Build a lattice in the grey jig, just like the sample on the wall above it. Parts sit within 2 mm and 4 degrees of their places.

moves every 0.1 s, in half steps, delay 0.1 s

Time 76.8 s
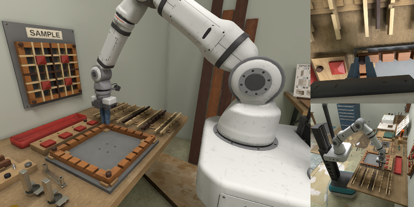C519 R444586425500600500588500453014e497457394

hold
hold
R500506500498500500510
R500506500498500500509
R500506500500500500500
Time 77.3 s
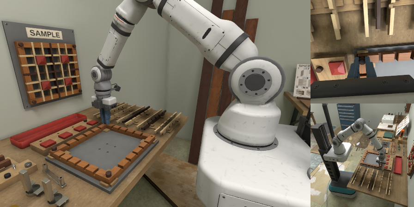C519 R444586425500600499588499453014e497458394

hold
R502504498
R502490498
R498476500
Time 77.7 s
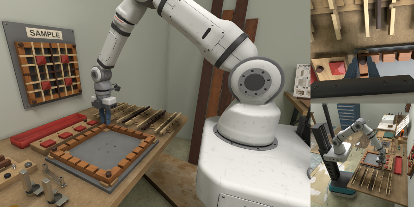C519 R444586425500600500588500453023e497457394

R479462506
R456460513500500500507
R425474524
R406492532
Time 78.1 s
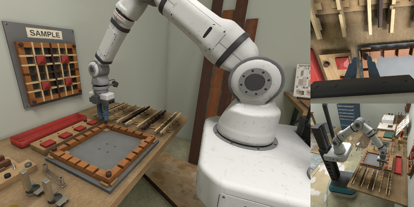C519 R438579427500600500588499453026e496458393

R404502534
R414502529
R435500521
R452500517
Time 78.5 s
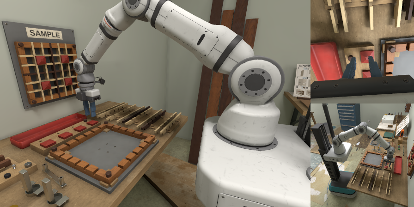C519 R420579433501600500588499453030e488471396

R473500509
hold
R500500500
hold
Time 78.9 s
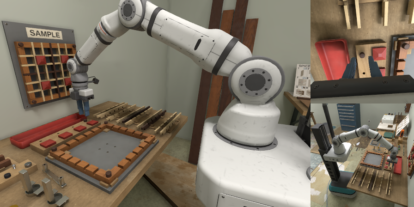C519 R416579435501600500588499453030e486474396

hold
hold
R500514500
R500530502502500500500
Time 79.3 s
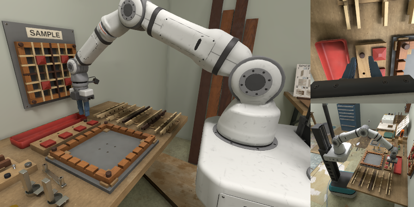C519 R416580435501600500588499453030e486474396

R500538502
R500534500
R500524500
R500516500
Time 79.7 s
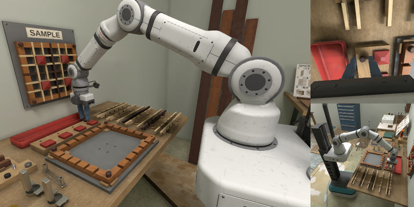C519 R416587435501600501588500453030e484478397

R500508500
hold
hold
R502498500500500500470
hold
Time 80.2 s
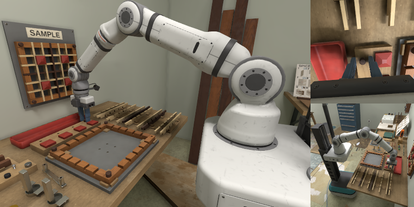C519 R415588435501600501588500453030e484479397

hold
R500500500
hold
hold
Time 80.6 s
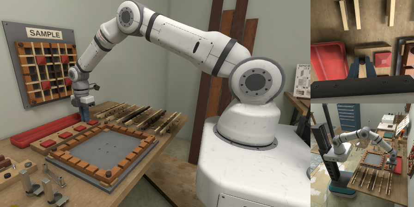C519 R416588435501600501588500453014e484479397

R500494500
R500484500
R500464498
R502444498
R523440488
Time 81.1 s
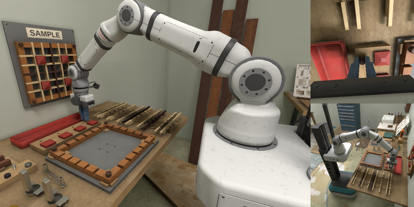C519 R416584435501600501588500453014e486475396

R557452474
R587472459
R602488452
R608498449
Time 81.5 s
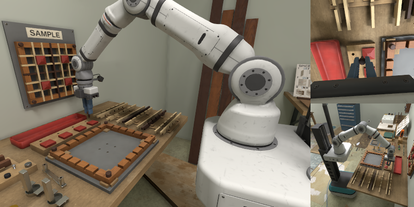C519 R427575429500600501588500453014e494459392

R610500449
R610500449
R608500449
R608500449
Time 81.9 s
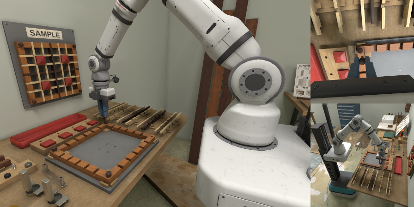C519 R449575419500600501588500453014e505446387

R608500449
R608500449498500500500
R608500449
R608500449
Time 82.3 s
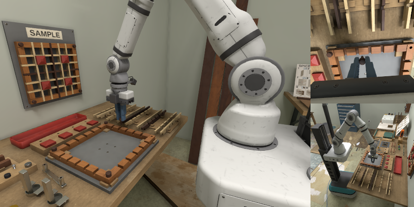C519 R471575409500600500589500453014e515437383

R608500449
R600502452
R587508459
R563514471
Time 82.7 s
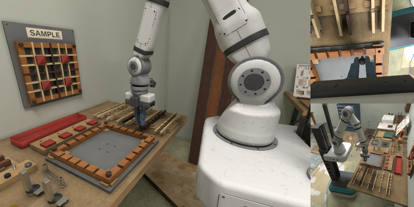C519 R491575399500600500588500453014e524431379

R538522482
R519520492
hold
hold
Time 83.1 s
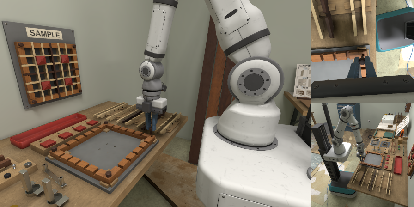C519 R499579396500600500588500453014e523432380

hold
R500502500
R500506500
R502508500
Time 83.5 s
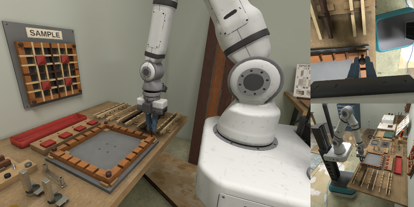C519 R499579396500600500588500453014e523432381

R500508502
R500508502
R500508500
R500506500
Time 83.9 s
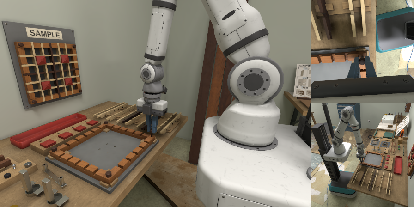C519 R499581396500600500588500453014e521433382

hold
R500502500
hold
hold
R500506500
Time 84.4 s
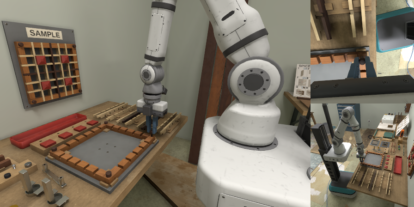C519 R499582396500600500588500453014e521433382

R500510500
R500514500
R500512500
R500512500
